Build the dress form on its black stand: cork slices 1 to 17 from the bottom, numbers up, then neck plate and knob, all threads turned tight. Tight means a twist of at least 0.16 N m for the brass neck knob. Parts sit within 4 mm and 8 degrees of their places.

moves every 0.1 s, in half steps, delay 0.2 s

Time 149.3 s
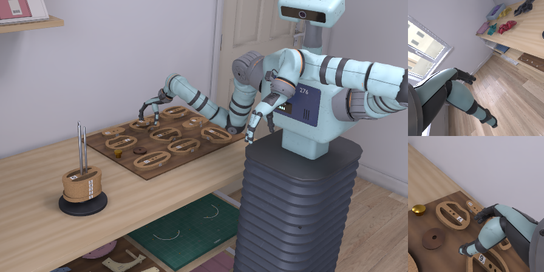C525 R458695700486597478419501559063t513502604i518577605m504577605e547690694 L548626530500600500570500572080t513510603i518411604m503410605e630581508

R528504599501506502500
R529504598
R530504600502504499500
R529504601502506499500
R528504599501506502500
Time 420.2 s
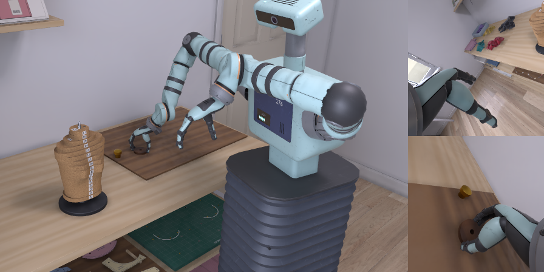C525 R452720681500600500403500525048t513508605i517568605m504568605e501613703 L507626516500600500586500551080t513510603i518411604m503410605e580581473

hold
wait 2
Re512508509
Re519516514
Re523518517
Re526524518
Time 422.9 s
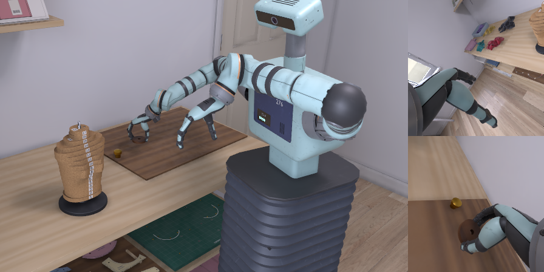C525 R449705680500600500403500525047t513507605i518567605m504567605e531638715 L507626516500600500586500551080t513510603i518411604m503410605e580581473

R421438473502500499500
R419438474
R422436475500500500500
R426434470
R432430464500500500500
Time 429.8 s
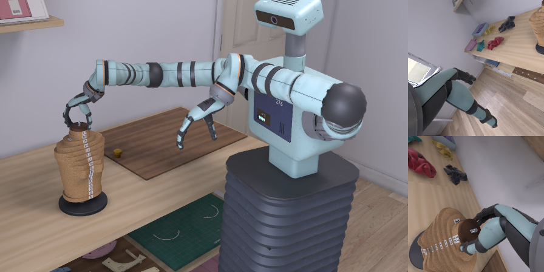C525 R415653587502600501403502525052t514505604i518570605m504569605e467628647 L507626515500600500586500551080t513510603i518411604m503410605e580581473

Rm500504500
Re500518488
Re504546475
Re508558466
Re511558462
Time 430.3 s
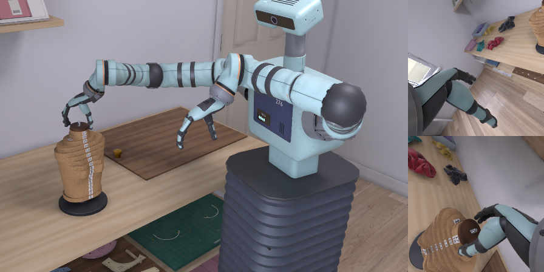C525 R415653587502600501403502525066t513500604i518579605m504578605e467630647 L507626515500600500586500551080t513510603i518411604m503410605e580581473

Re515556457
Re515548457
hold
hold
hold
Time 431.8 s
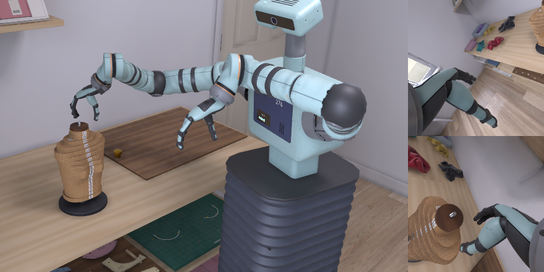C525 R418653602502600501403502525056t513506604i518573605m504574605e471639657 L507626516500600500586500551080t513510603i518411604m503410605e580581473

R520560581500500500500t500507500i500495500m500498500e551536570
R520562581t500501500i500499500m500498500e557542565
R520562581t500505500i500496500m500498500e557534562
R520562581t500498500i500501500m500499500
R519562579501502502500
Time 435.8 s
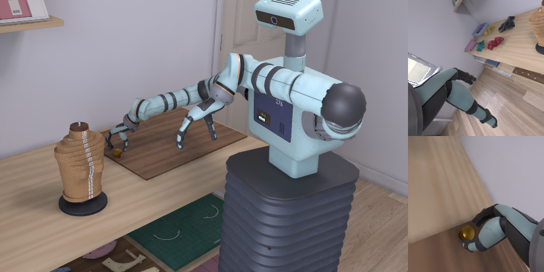C525 R431713667500600500403500525043t513512604i518567605m504567605e516659701 L507626516500600500586500551080t513510603i518411604m503410605e580581473

Rt500506499i500495500m500497500
Rt501512498i499492499m500495500
Ri499492499m500495499
Rt501515496i499490497m500494498
Rt501516496i500488497
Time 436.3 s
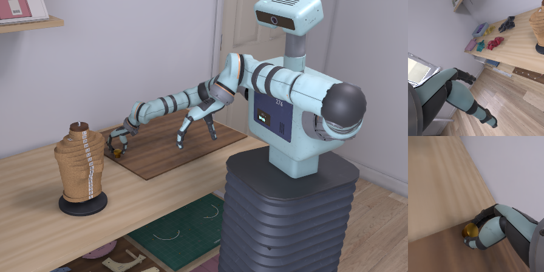C525 R431716667500600500403500525029t513520604i518560605m504562605e517661700 L507626516500600500586500551080t513510603i518411604m503410605e580581473

Rt502517495i500486497m500494499
Rt502517495
Rt502518495
Ri499486496
hold
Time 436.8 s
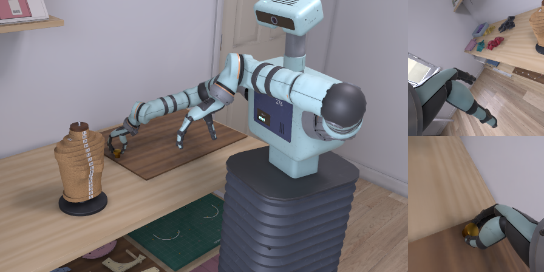C525 R431716667500600500403500525025t512521604i518560605m504559605e517661700 L507626516500600500586500551080t513510603i518411604m503410605e580581473

hold
R502472499
R502446499
R503432496500498500500
R502428492500492500500
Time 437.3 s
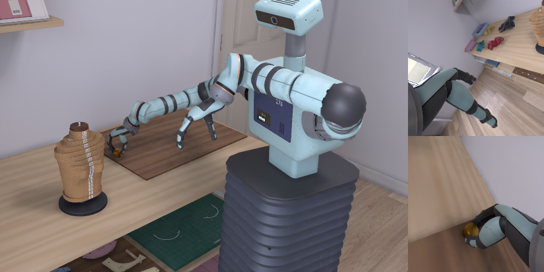C525 R431714667500600500403500525025t512521604i517559605m504558605e517660701 L507626516500600500586500551080t513510603i518411604m503410605e580581473

R499434482500482500500
R496442472500472500500
R495448466500466500500
R496448463500464500500
R496448463498464501500
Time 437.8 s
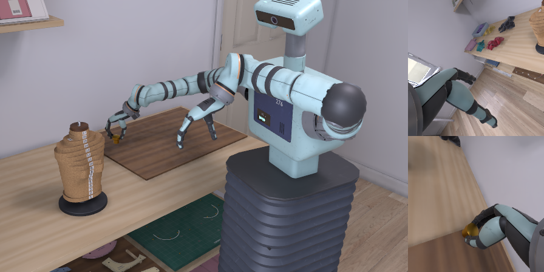C525 R430697664500600500401500512025t512521604i517559605m504558605e514650705 L507626516500600500586500551080t513510603i518411604m503410605e580581473

R497446465498464501500
R497446465500464500500
R497448465500464500500
R495448466498464501500
R495448466498464501500
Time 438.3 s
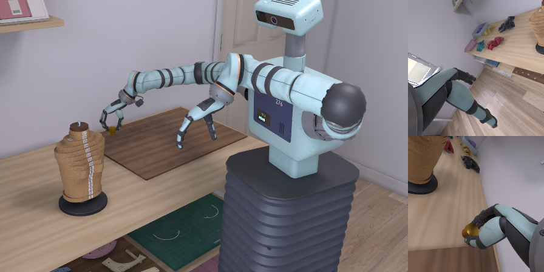C525 R429684654500600500402500478025t512521604i517559605m504558605e509641706 L507626516500600500586500551080t513510603i518411604m503410605e580581473

R497448465500466500500
R497448465500466500500
R497446465500464500500
R495448466500464500500
R496448463498464501500e466494476
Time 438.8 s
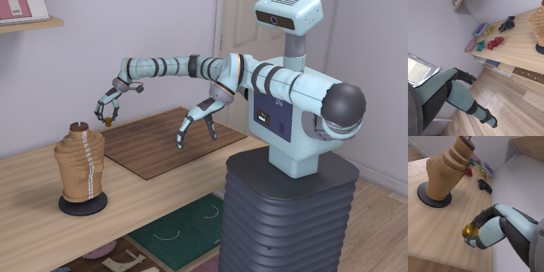C525 R427671644500600500415500447025t512521604i517559605m504558605e503634703 L507626516500600500586500551080t513510603i518411604m503410605e580581473

R497448465498464501500e464496472
R497446465498466501500
R497448465500466500500
R497448465500464500500
R497446465498464501500
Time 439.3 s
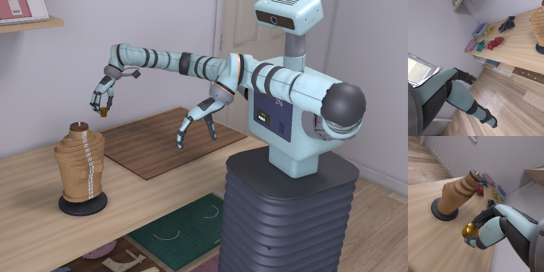C525 R425657635499600499438499421025t512521604i517559605m504558605e494631697 L507626516500600500586500551080t513510603i518411604m503410605e580581473

R495448462498466501500
R495450457500466500500
R491452443500466500500
R490456428498466501500
R486464414499470503500
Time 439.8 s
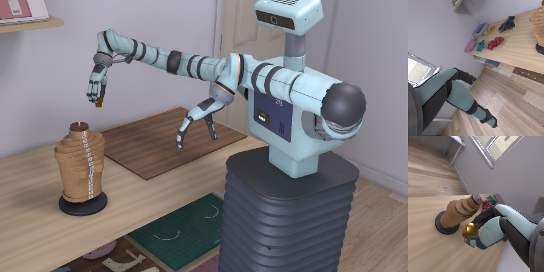C525 R423644624500600499468499405025t512521604i517559605m504558605e483627686 L507626516500600500586500551080t513510603i518411604m503410605e580581473

R485474403499476503500
R485482399498480501500
R485488403500486500500
R487492418501490502500
R493494438499492503500
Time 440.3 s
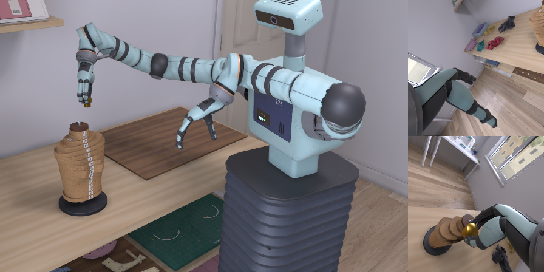C525 R418637601500600499495499400025t512521604i517559605m504558605e470625662 L507626515500600500586500551080t513510603i518411604m503410605e580581473

R498494467
hold
hold
hold
hold
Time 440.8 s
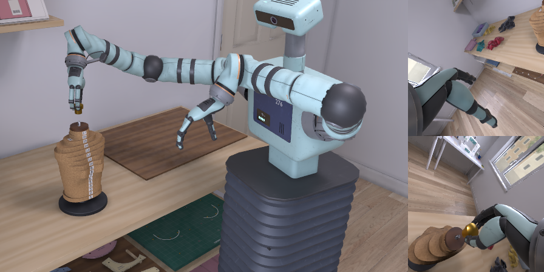C525 R415636587500600499501499400025t512521604i517559605m504558605e466623649 L507626515500600500586500551080t513510603i518411604m503410605e580581473

hold
hold
hold
hold
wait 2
R505496502
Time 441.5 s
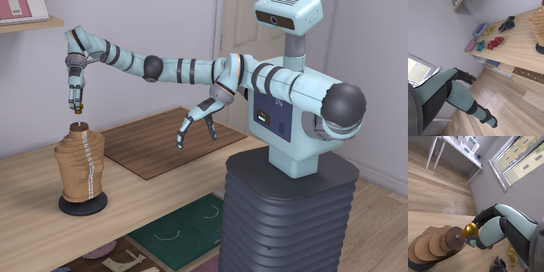C525 R415636587500600499501499400025t512521604i517559605m504558605e466623649 L507626516500600500586500551080t513510603i518411604m503410605e580581473

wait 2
R503496501
hold
R503500501
R504516500
R503530498501500502500
R502528499
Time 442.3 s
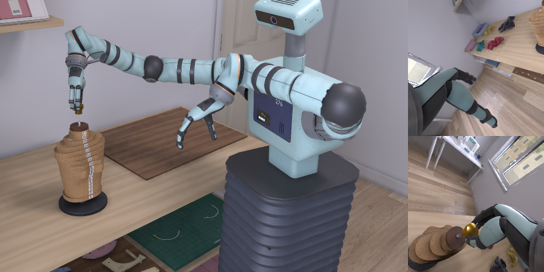C525 R415637587500600499501499400025t512521604i517559605m504558605e466623649 L507626515500600500586500551080t513510603i518411604m503410605e580581473

R503520501
R504514500
R504512500
hold
hold
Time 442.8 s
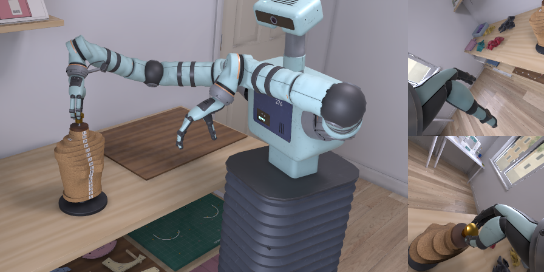C525 R415644587499600499501499400025t512521604i517559605m504558605e467628651 L507626515500600500586500551080t513510603i518411604m503410605e580581473

hold
R503500501502542499500
R503500501502584499500e514518550
R504498503498600501500
R503498501497602499500
R503500501497602499500
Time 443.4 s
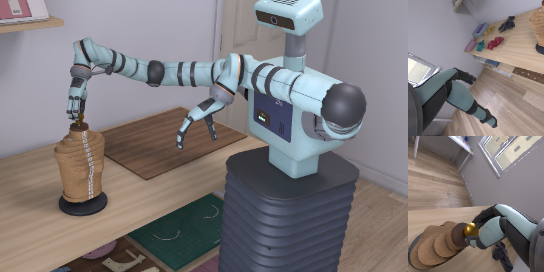C525 R415645587499600500470500404025t512521604i517559605m504558605e468630656 L507626515500600500586500551080t513510603i518411604m503410605e580581473

R503500501497602499500
R503500501500602500500
R503500501500602500500
R503500501500600500500
R503500501499602498500
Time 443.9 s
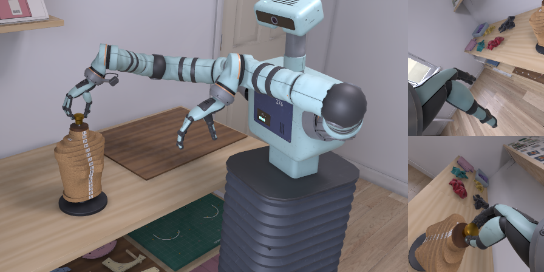C525 R416645587500600499405499470025t512521604i518559605m504559605e468624659 L507626515500600500586500551080t513510603i518411604m503410605e580581473

R503500501499602498500
R502500499500594500500e496446422
R501498502503560501500
hold
hold
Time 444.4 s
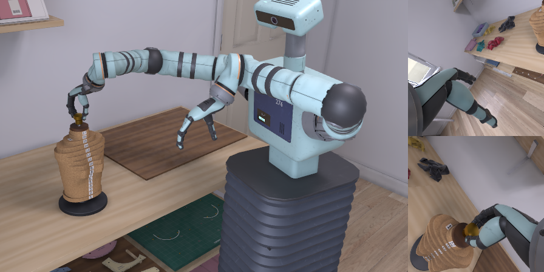C525 R416645586499600499419500559025t512521604i518559605m504558605e466612641 L507626515500600500586500551080t513510603i518411604m503410605e580581473

Rt504519495m500496499
Rt503514496i500490498m500497499
R502498503499496498500t501505499i500497500m500499500
R500498504499486498500t499500500i500501500m500501500e499498507
R499500503499452498500t499499500i500501500m500502500
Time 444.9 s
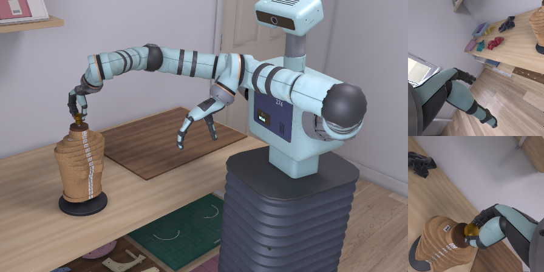C525 R416645586499600500425499566025t512521604i518559605m503558605e466610639 L507626515500600500586500551080t513510603i518411604m503410605e580581473

R502500503500416500500t499499500i500502500m500503500
R502498503500400500500t499498500i500503500m500503500
R502494503498396501500
R501494502498396501500t500498500i500501500
R503496501499396503500t500498500
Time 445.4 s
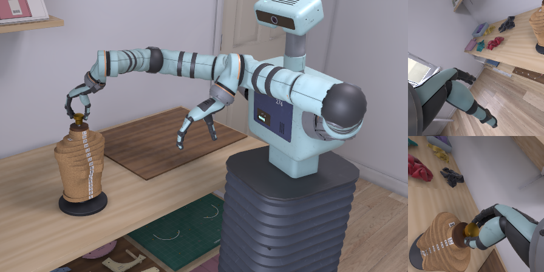C525 R415645587501600500402501518031t512518604i518562605m503561605e467616651 L507626515500600500586500551080t513510603i518411604m503410605e580581473

R503496501498396501500t501498500m500501500
R502496499498396501500
R502494499498398501500
R502496499498398501500t501503500i500497500m500498500e490524462
R501496502498396501500t500505500i500495500m500495500
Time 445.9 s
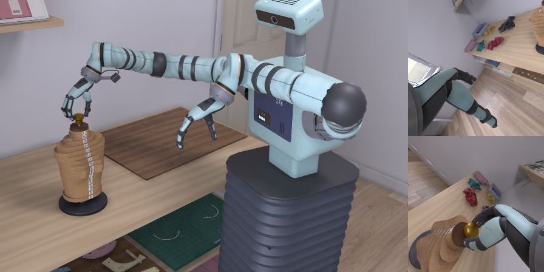C525 R415645587500600500430501428035t512516604i518563605m503563605e470624662 L507626516500600500586500551080t513510603i518411604m503410605e580581473

R503498501498404501500t500505500i500495500
R503496498499444503500t500505500i500500499m500496500
R504496500501486502500t500504500i500501500m500501500
R505494502502506499500t500503499i500497499m500499500
R505496502500516500500t500507498i500493499m500498499
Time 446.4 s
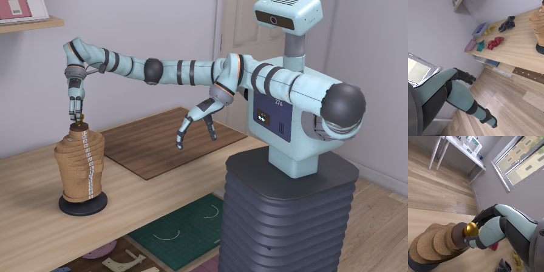C525 R415645587500600499505499400028t513519605i518561605m503559605e467626650 L507626515500600500586500551080t513510603i518411604m503410605e580581473

R503498501501550502500
R503496501502584499500m500497499
R503496501500598500500t502508498i499494499m500497499
R503496501500600500500t502509498i499493499
R503496501500600500500t502510498e501480511
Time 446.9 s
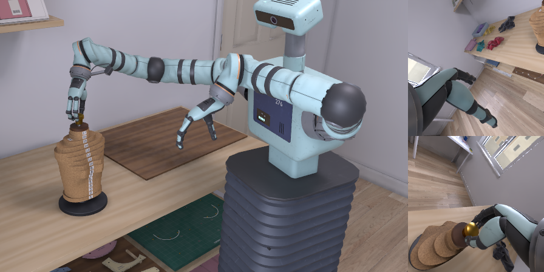C525 R415645587501600500470501405027t512520604i518560605m503559605e468626658 L507626515500600500586500551080t513510603i518411604m503410605e580581473

R503496501500602500500
R502496499498602501500
R502496499500602500500
R503496501499602498500
R503498501500602500500
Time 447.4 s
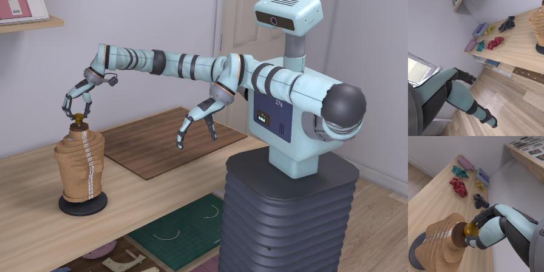C525 R415645587500600500405500470026t512520604i518560605m503558604e469620660 L507626515500600500586500551080t513510603i518411604m503410605e580581473

R502498499500602500500
R502496499500594500500t502508499i499495499m500499500
R501496502500554500500t501503500i500499500
R501496502500508500500t501500500i500501500m500501500
R502498503500456500500t501499500i500502500
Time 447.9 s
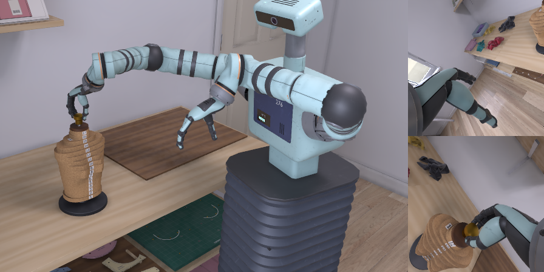C525 R415645587500600499419501559026t511520604i518559605m503558604e466610641 L507626515500600500586500551080t513510603i518411604m503410605e580581473

R502500503500416500500t501499500i500502500m500502500e503538567
R502498503498400501500t500498500i500503500m500503500
R504496503498396501500
R503496501498396501500
R502496499497396499500t500499500m500501500
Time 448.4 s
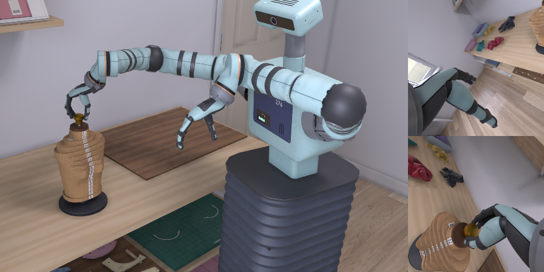C525 R415645587500600500402500518031t512517605i518562605m503560605e467615652 L507626515500600500586500551080t513510603i518411604m503410605e580581473

R502496499497394499500m500501501
R500496500498396501500m500502501
R500496500498396501500t501499500
R503496501498398501500t501504500i500497500m500497500
R503496501498398501500t501506500i500495500m500494500
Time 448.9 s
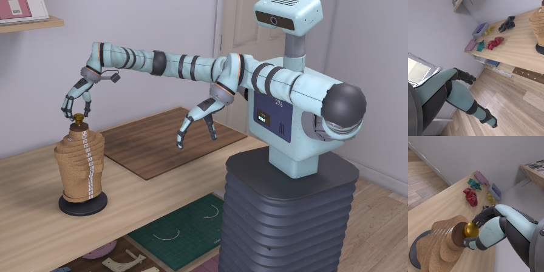C525 R415645587501600501430501428034t512516605i518564605m503563605e470623663 L507626516500600500586500551080t513510603i518411604m503410605e580581473

R502496499498404501500i500495500
R503496498498444501500t500505500i500499500
R506496499498486501500t500501499i500498499m501499499
R505496502501506502500t500507498i500496499m501499499
R504496503501516502500t500511498i500493499m500497499
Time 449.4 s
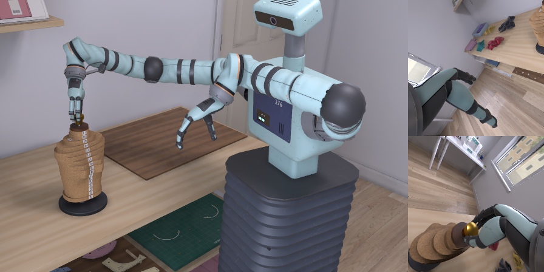C525 R415645587501600499505499400027t513520605i518561606m503558606e467625651 L507626515500600500586500551080t513510603i518411604m503410605e580581473

R503496501502550499500t501512498i499492499m500496499
R504496500502584499500t501510498m500495499
R504496500500598500500t502511497
R503496501498600501500e509488529
R503496501498600501500
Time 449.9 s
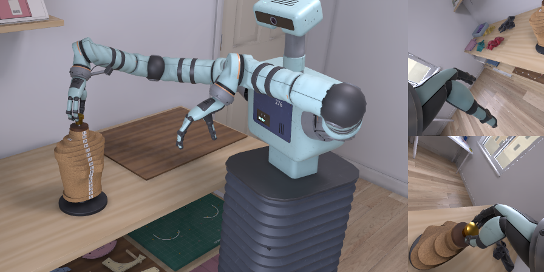C525 R415645587501600501469501405026t512521605i518560606m503558605e468624659 L507626515500600500586500551080t513510603i518411604m503410605e580581473

R503496501500600500500
R502496499499602498500
R502496499499602498500
R502496499500602500500
R502498499500602500500
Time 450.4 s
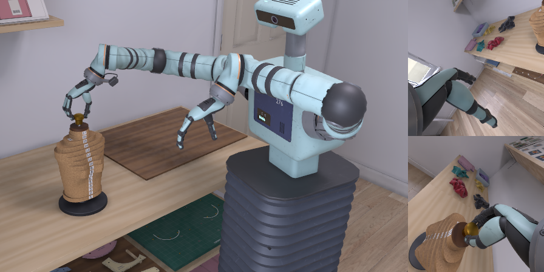C525 R415645587501600500405500470026t513521604i518560606m503558605e469618660 L507626515500600500586500551080t513510603i518411604m503410605e580581473

R503498501500602500500
R503496501502594499500
R501496502502560499500
hold
R502496503498504501500
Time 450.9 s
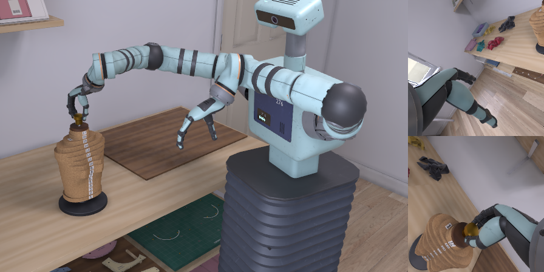C525 R415645587500600500419500559026t513520604i518559606m503557605e466609641 L507626515500600500586500551080t513510603i518411604m503410605e580581473

hold
hold
R501496502499496498500t502509498i500496499m500499499
R501496502499486498500t501503500i500499500m500499500
R501496502499450498500t500499500i500501500m500501500
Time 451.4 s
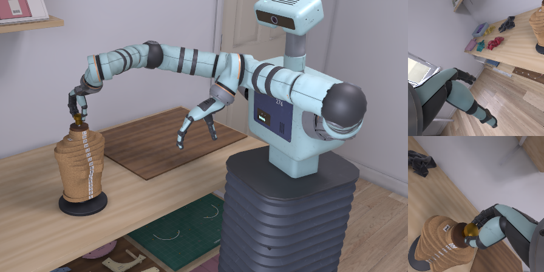C525 R415645587500600500425500566026t512520604i517559605m503557605e466608639 L507626515500600500586500551080t513510603i518411604m503410605e580581473

R501496502497416499500i500501500m500501500
R501496502497400499500t499498500i500502500m500502500
R503496501498396501500t499498500i500503500m500503500
R503496501498396501500t499497500i500503500m500504500
R503496501498396501500m500504500
